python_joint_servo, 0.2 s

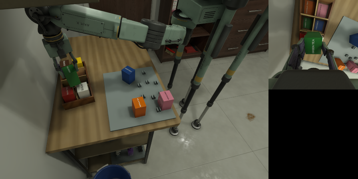R joints -44 112 88 57 71 104 -122, 830 144 984, -1 0 -100, -96 -28 1, 49. Torso joints 580. Base. Camera 681 687 1410, -17 -64 -75, -97 26 1
arm.servo_j([-0.773, 1.963, 1.543, 1.003, 1.241, 1.809, -2.130])
arm.gripper.move(0.049)
torso.move(0.580)
base.move(0.000, 0.000, 0.000)

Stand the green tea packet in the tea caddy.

arm.servo_j([-0.630, 1.948, 1.572, 0.844, 1.279, 1.818, -1.988])
arm.gripper.move(0.048)
